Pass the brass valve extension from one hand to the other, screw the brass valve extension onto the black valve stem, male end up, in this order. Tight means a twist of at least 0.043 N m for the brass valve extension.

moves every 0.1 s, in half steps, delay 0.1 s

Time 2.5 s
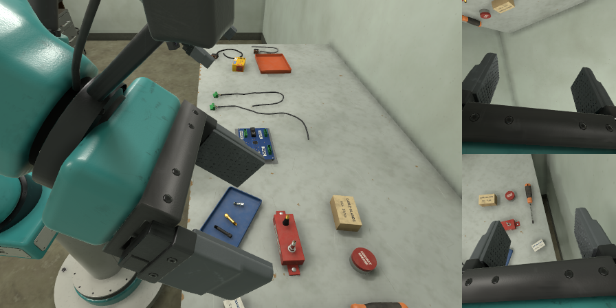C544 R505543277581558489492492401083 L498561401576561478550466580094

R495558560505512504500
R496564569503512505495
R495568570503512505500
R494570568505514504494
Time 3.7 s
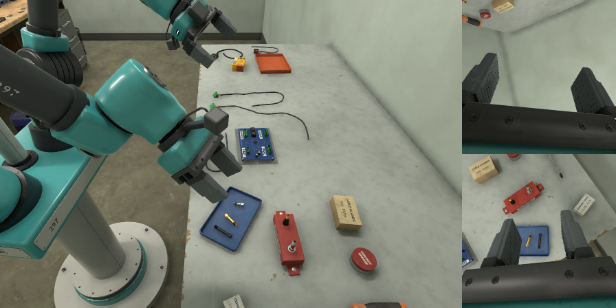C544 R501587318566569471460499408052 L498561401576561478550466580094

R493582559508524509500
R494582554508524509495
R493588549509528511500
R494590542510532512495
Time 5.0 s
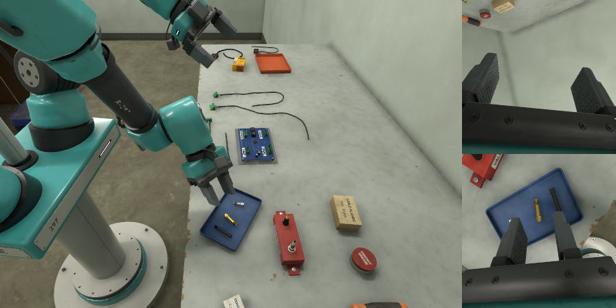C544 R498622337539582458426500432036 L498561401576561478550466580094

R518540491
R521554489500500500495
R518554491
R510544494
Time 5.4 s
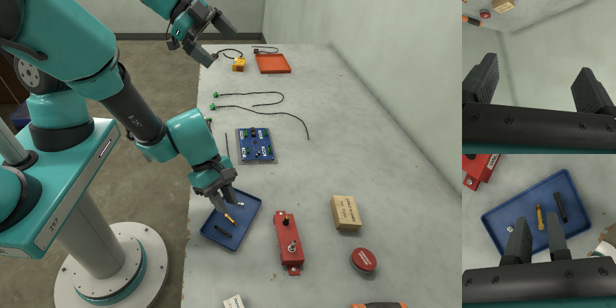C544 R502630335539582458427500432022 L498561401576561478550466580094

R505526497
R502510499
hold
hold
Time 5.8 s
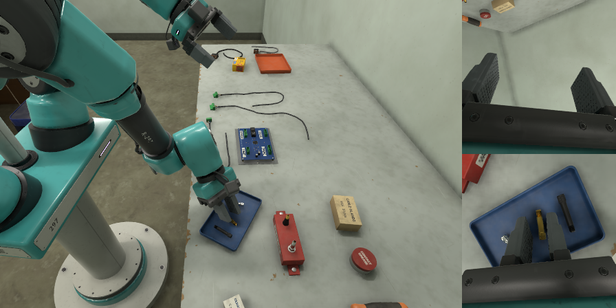C544 R503637334539582458427500432022 L498561401576561478550466580094

R500500500500498500494
R500502500
R501504497
R501506497
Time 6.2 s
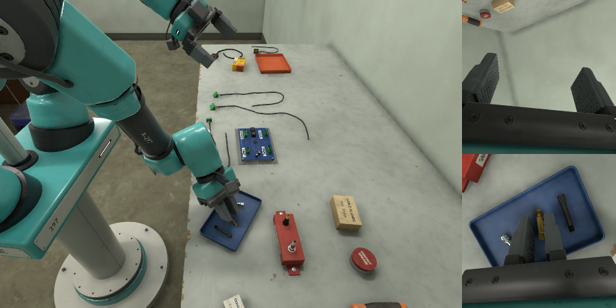C544 R503637334539582458427500431016 L498561401576561478550466580094

R500506500
R500506500
R500506500
hold
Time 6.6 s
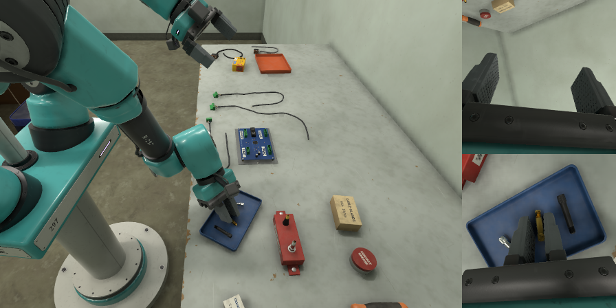C544 R503638334539582458427500431016 L498561401576561478550466580094

R500504500
R500504500
R500500500
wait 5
R500500500500500500484
hold
hold
hold
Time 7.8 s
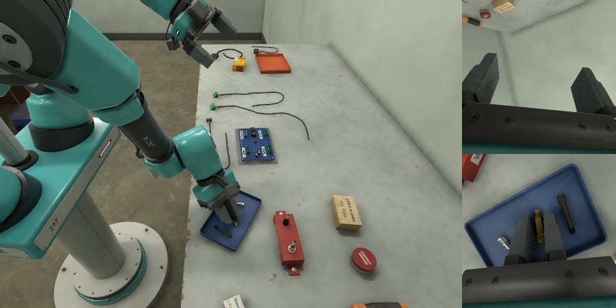C544 R503639334539582458427500431016 L498561401576561478550466580094

hold
hold
L500500500500500500496
R501486502503500498500 L501504494510506496500
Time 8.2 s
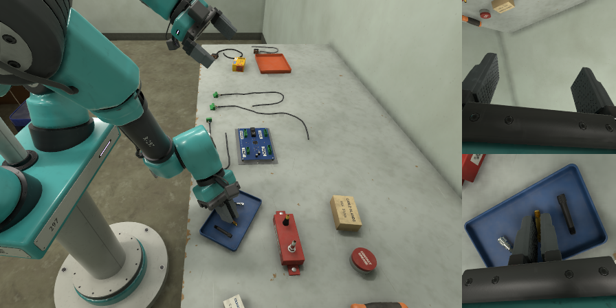C544 R503639334539582458427500431009 L498561401576561478550466580094

R501470502505498497500 L502510489519512493495
R499464503516492499500 L504516481529518486500
R498468504528486506500 L505520475535522480496
R499470503533484507500 L508522471538524478500
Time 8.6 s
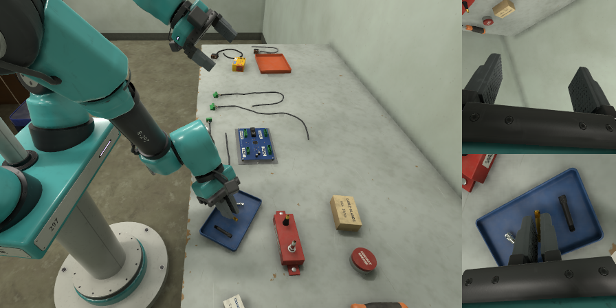C544 R503634334541584464429505430009 L499563399578559479554453570086

R500474504535484506500 L508522471537526476496
R499474506537482505500 L507522470536528475500
R499474506537480505500 L507520470535530473496
R499474506534480505500 L506522468530530473500
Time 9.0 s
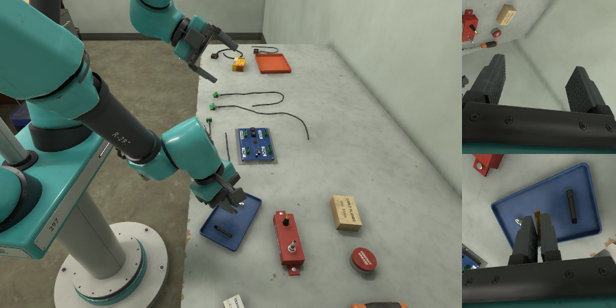C544 R503627336540592495439522424009 L501569391584549477554425538075

R498474504534480505500 L506522465528532473496
R498474504535480503500 L507522467523534473500
R498476504534480502500 L506522465520534475496
R498476504534478502500 L503524465514536477500
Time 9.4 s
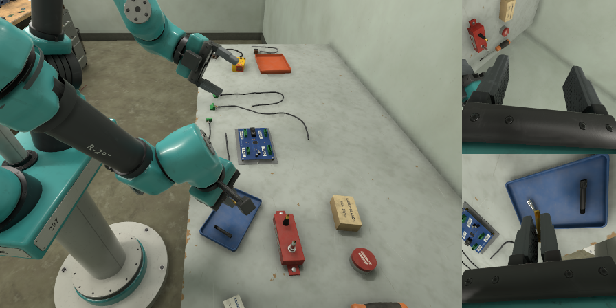C544 R502621337536590524450540424009 L502574384585538464543410509067

R498476501533478500500 L503522465510536479496
R498476501533478500500 L503524465507536481500
R497476502532478498500 L503522465501536483496
R497476502532478498500 L503524465496538486500
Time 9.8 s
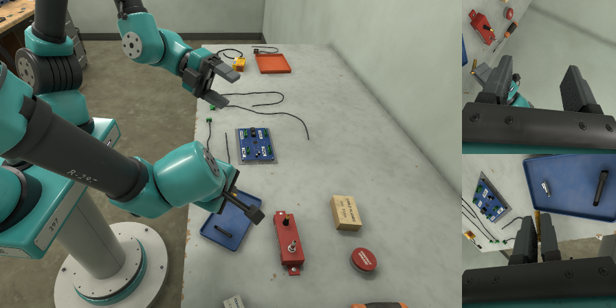C544 R502616337530583548460556428009 L503578377579530447531405494062

R496478500532478498500 L502524466494540487496
R497480499532476498500 L502524466491540489500
R497478499532476498500 L502522466487540491496
R494480499533476496500 L502522466487540494500
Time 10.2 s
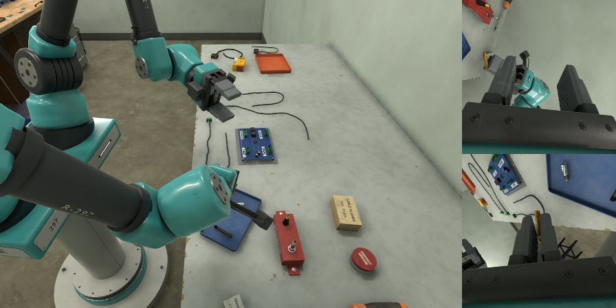C544 R501610337520566573474575439009 L503584368560519422519402491051

R494482499533478496500 L500524467487542494496
R496482498531478497500 L498524468485544495500
R494482499531476497500 L500522469483546496496
R493482497533476496500 L500522469485546495500
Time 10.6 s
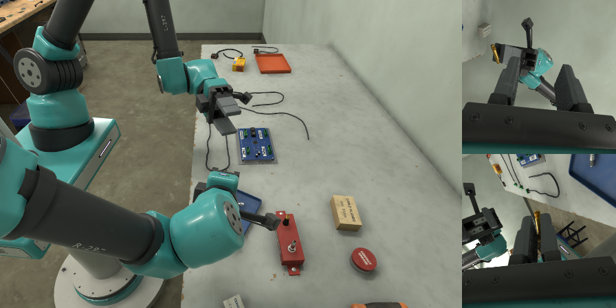C544 R500607337509549587484587453009 L503588361537509407514401496046

R495482496533478496500 L500524469487548494496
R494484494533478496500 L501524471488550493500
R493484497530476495500 L500522474492550491496
R494486494530476495500 L498522475495550489500
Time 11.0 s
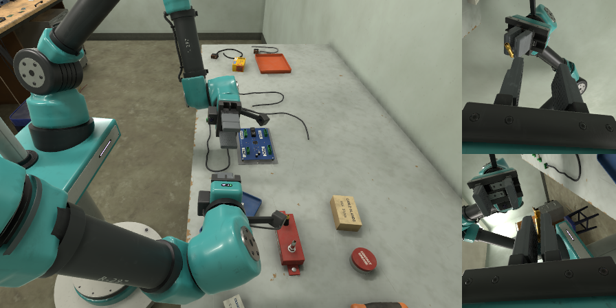C544 R499603336495526596494596473009 L502593354501499400510401501038

R494486494531478497500 L498522478499550487496
R496488493528480496500 L501522483501542487500
R495492496519486497500 L500516488502530489500
R497496499512492500500 L500508493501516494500
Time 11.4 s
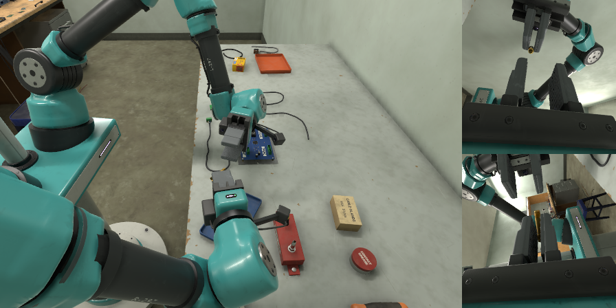C544 R497599335478504597501600496009 L501598349464499407501400500030

R500498500 L501502497499506498500
hold
hold
L494500490502500499497
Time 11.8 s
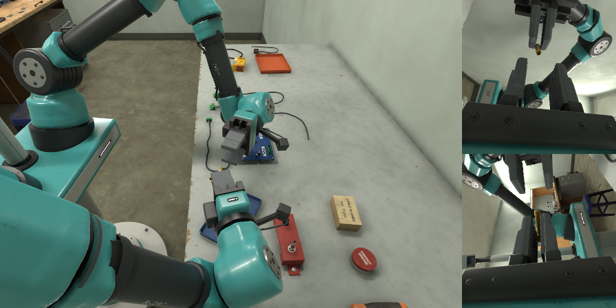C544 R497599334475500597501600500009 L501599348459500409499400500030

L485500476502500499496
L477502467
L474502467
L478500469
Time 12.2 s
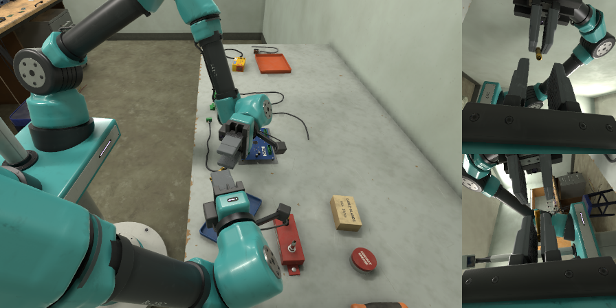C544 R497599334475500597501600500009 L498599344459501409499400500026

L483500477502500499500
L491502489
L497500495500500500497
L500500500
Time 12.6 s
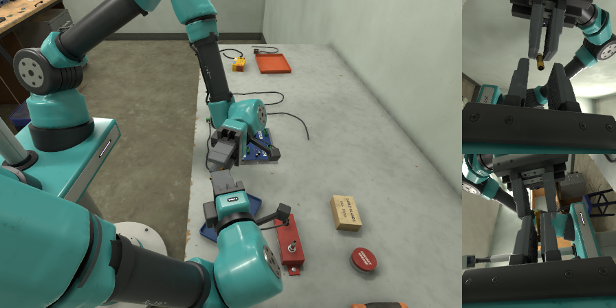C544 R497599335475500597501600500009 L494599339459502409498400499026

hold
hold
hold
L498500494500500500497
L498500489
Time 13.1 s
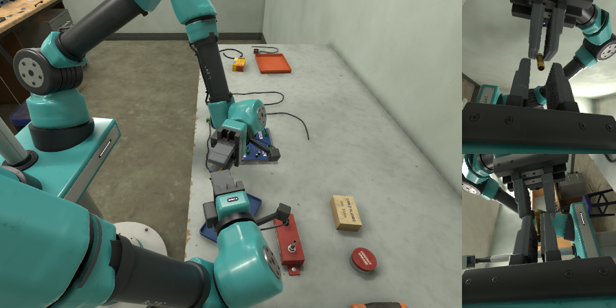C544 R497599335475500597501600500009 L494599339459501409499400499020

L497500492500500500497
L500502496
hold
hold
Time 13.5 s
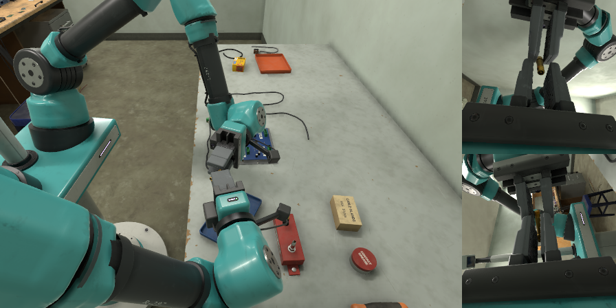C544 R497599335475500597501600500009 L494599337459501409499400499017

L500500500500500500483
hold
hold
hold
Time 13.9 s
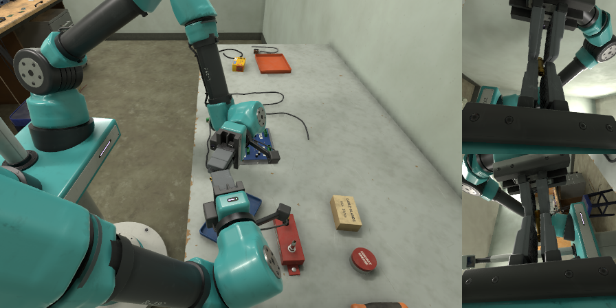C544 R497599335475500597501600500009 L494599337459501409499400499006

L500500500
hold
hold
R500500500500500500517
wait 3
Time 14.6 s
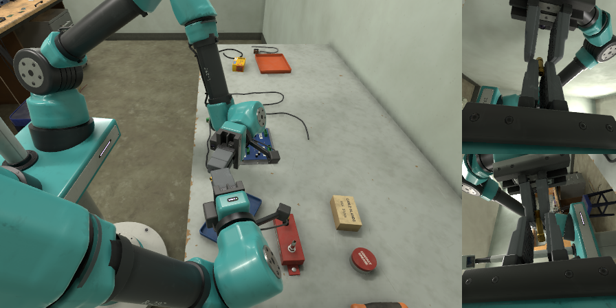C544 R497599335475500597501600500023 L494599337459501409499400499006

R502500492500500500504
R504500481
R507500470 L504500502504496500500
R509500461 L510500505513486499500
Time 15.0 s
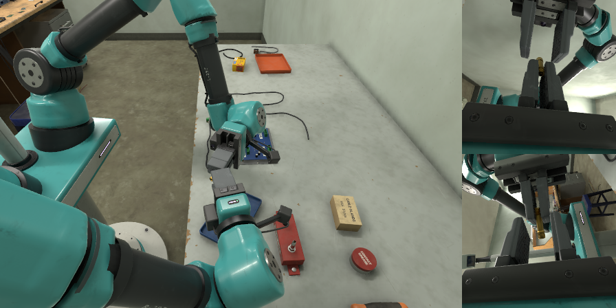C544 R498599332475500597501600500030 L494600337459502409499400499006

R506500458492506498500 L518502505523478499500
R503500456481516496500 L521502503532470498500
R499500453474522493500 L524504501537464498500
R495498456471524492500 L528504496539462499500
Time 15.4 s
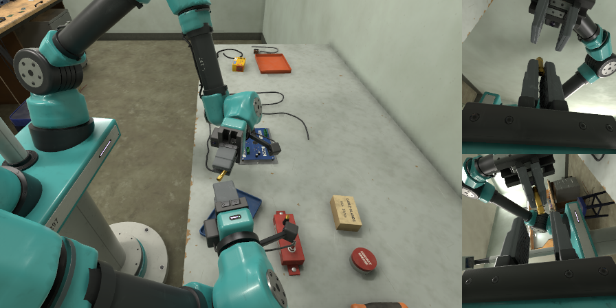C544 R499599324481507598502600493030 L497600338473516405499401483006

R488498458471524492500 L533504496541464498500
R481496460470524493500 L536502494541464498500
R475494461470522493500 L540502491539462499500
R471492462470522491500 L538502490538462500500
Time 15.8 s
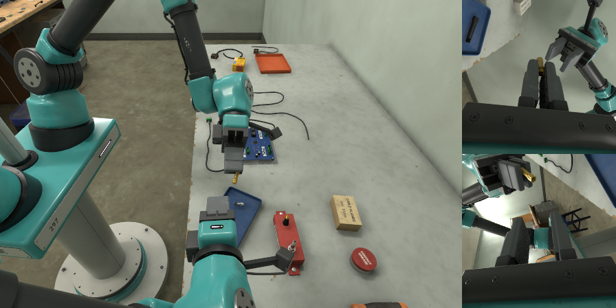C544 R496599314500529596504596471030 L505601337500545410506411455006

R463490464470524491500 L540500489537462498500
R457488466470524493500 L545502488538460500500
R451486467470524493500 L545502485537458502500
R447486470470524493500 L545504485534458502500
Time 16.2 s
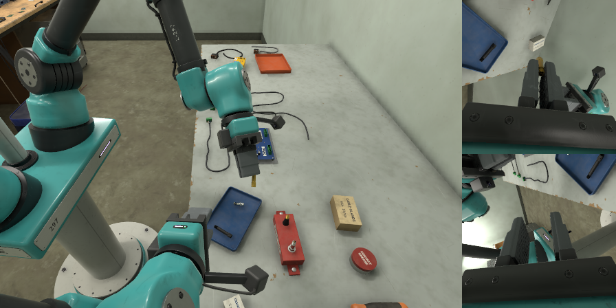C544 R487596305521551583502585447030 L515602335526570433525428435006

R441484471471522492500 L545504485533458503500
R438482473472522494500 L542504485532458506500
R442484480475518495500 L541504483530456507500
R454488484481514496500 L541506483529454508500
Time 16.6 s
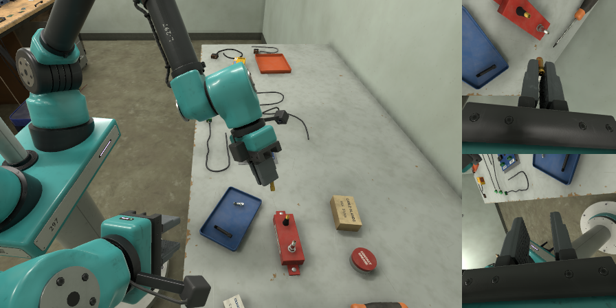C544 R476593300535564568497574432030 L523603333538582458545444431006

R473494491489508498500 L538512485526454512500
R489496498 L534512486525454513500
L529516486523454514500
R500500500 L525518487520454516500
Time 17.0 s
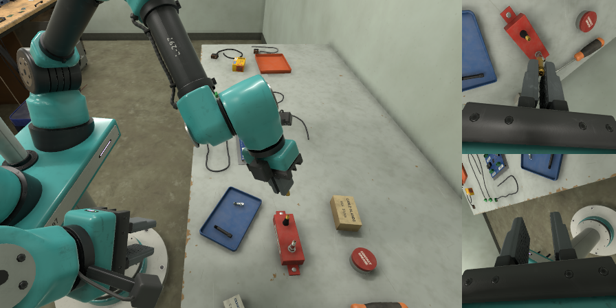C544 R469591298541569559493567426030 L531605330540591490572462442006

L521522489516452518500
L518524491515454519500
L513530491514454522500
L507532493512454526500
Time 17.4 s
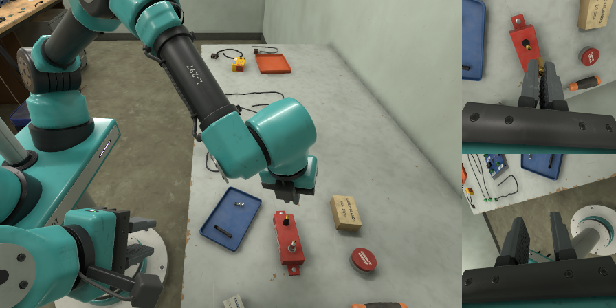C544 R469591298541569559493567426030 L535609328526596514592479467006

L502530496509460525500
L499524498506472520500
L499518498503482512500
hold
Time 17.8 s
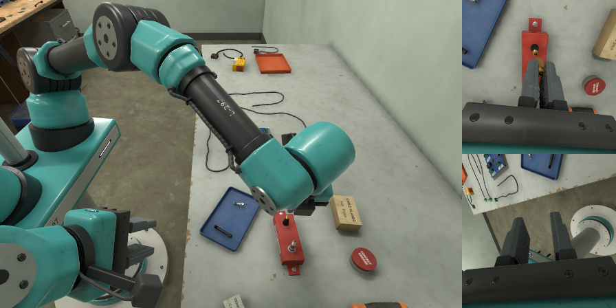C544 R469591298541569559493567426030 L536615327503597525600498494006

hold
hold
L500502500
L499508498
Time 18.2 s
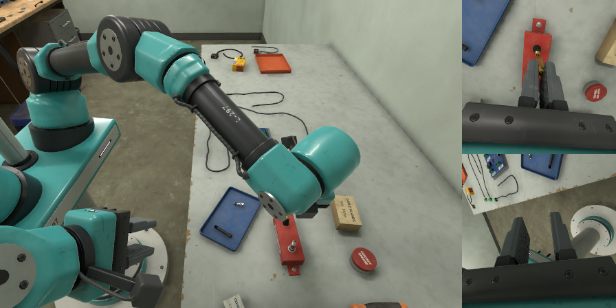C544 R469591298541569559493567426030 L536616327501597525600500498006

L499512498
L499512498
L500510500
L500510500
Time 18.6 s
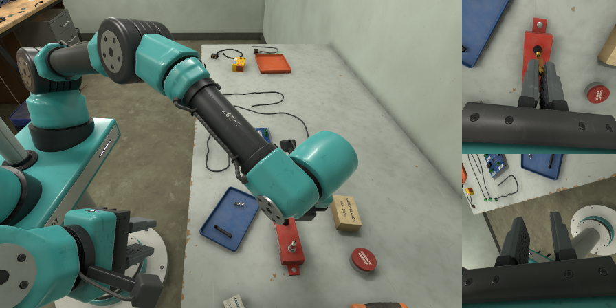C544 R469591298541569559493567426030 L536619326501597525600500498006

L500510500
L499510498
L500508500
L500506500
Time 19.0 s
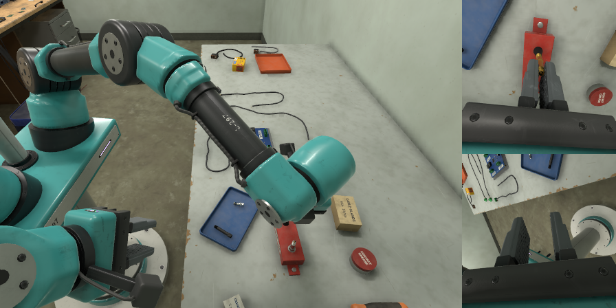C544 R469591298541569559493567426030 L536621326501597525600500498006

hold
L500502500
L500504500
L500504500
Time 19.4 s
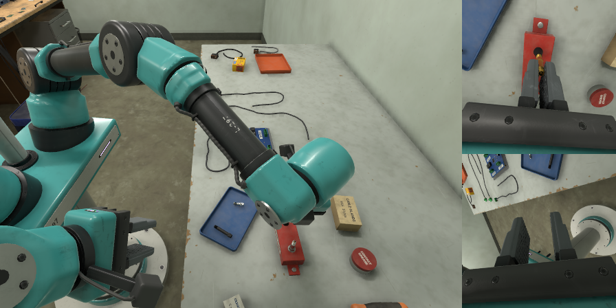C544 R469591298541569559493567426030 L536622326501597525600500498006

L500504500
hold
L500504500
L500504500
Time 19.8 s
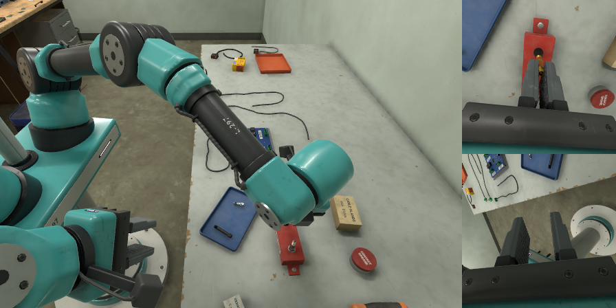C544 R469591298541569559493567426030 L536623326501597525600500498007

L500500500
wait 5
L500502500500504500500
L498504501500510500500
L498504501500520500500
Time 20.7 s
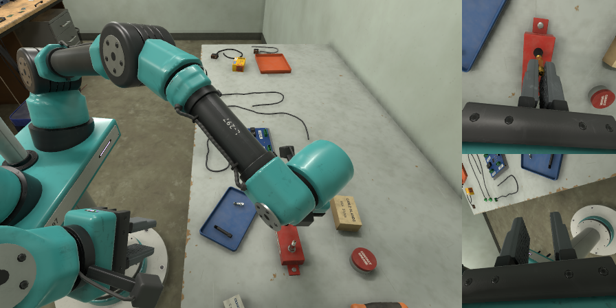C544 R469591298541569559493567426030 L536623326501597526600500496006

L498504501500530500500
L497504502501536502500
L497504502501538502500
L497504502500536500500
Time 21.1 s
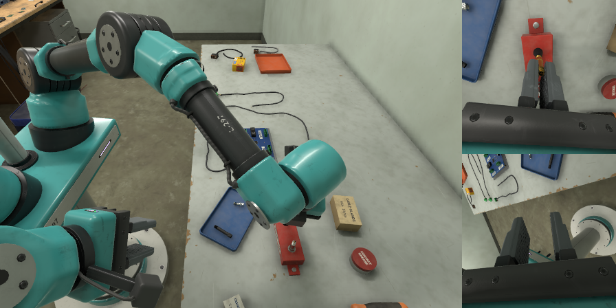C544 R469591298541569559493567426030 L535623326507597525596500473006

L497504502500536500500
L497504502500534500500
L497504502501528502500
L498504501501516502500
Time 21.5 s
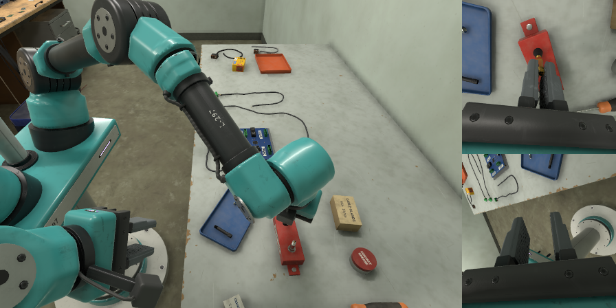C544 R469591298541569559494567426030 L535623327513597522587499451006

hold
hold
L498504501500516500500
L497504502500536500500
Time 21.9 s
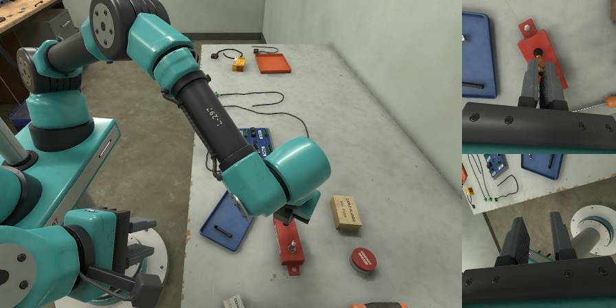C544 R469591298541569559494567426030 L535623327514597521584500445006

L498504504500552500500
L496504505501564502500
L497504507501568502500
L499504506500568500500
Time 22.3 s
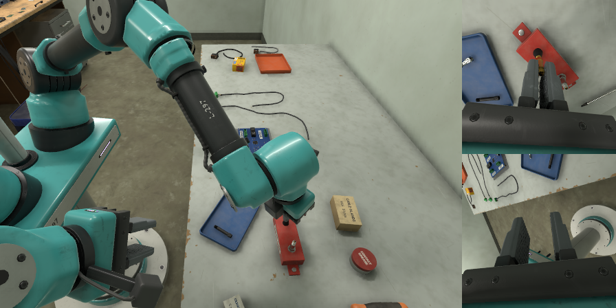C544 R469591298541569559494567426030 L534623327522597513553500415006

L499504506500568500500
L499504506502568499500
L500504507502570499500
L500502507501568502500
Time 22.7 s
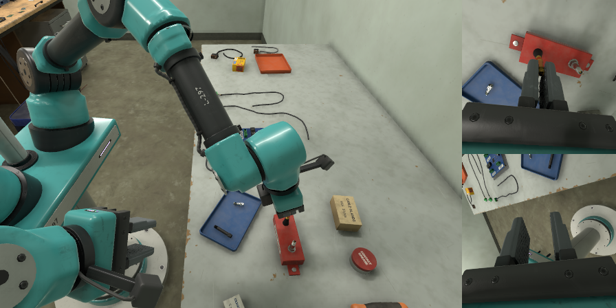C544 R469591298541569559494567426030 L534623328526596501504500400006

L502502506501558502500
L500502504502544499500
L502500503502524499500
L501496502
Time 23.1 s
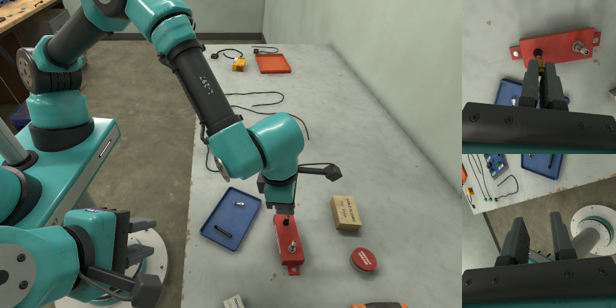C544 R469591298541569559493567426030 L534623329525596491465500406006

L501494502
L501492502
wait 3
L500496500
L500498500500500500512
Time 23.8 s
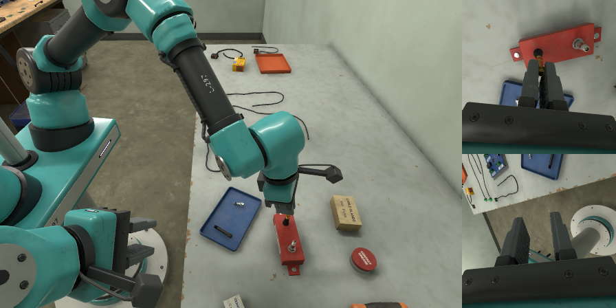C544 R469591298541569559493567426030 L534623329524597491464500407006

L500500500
hold
L500500500
R500500500 L500500500500496500500
